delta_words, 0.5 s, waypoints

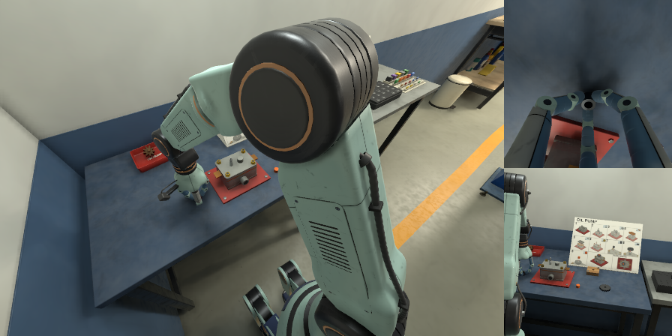R -183 533 332, -1 100 -1, -42 1 91, 15, tips 0 -14 146, 13 7 147, -14 8 146. Camera 554, 0 76 65, 100 0 0

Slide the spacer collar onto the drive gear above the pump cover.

R right 10 up 42 away 9 ccw 6 close 14t500508496i489494494m512493494
